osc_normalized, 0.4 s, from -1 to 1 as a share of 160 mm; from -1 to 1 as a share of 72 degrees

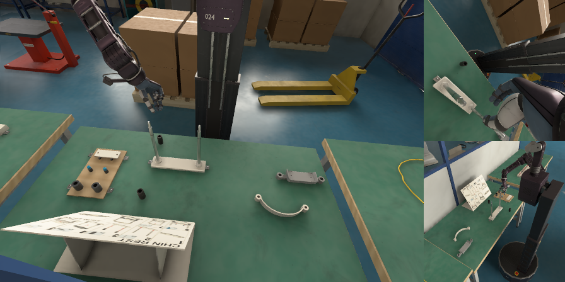R 416 -174 306, 40 43 -81, -91 12 -39, 26, tips 12 20 104, 19 58 105, 6 59 106, -9 34 55, -18 33 50. Base. Camera 937 88 741, -68 -6 -73, -15 99 6

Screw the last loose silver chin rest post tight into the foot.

[0.038, 0.204, 0.063, -0.116, -0.085, 0.410, 0.37, 0.000, 0.000, 0.000, 0.000, 0.000, 0.000, 0.000, 0.000, 0.000, 0.000, 0.000, 0.000, 0.000, 0.000, 0.000, 0.000, 0.000, 0.000]
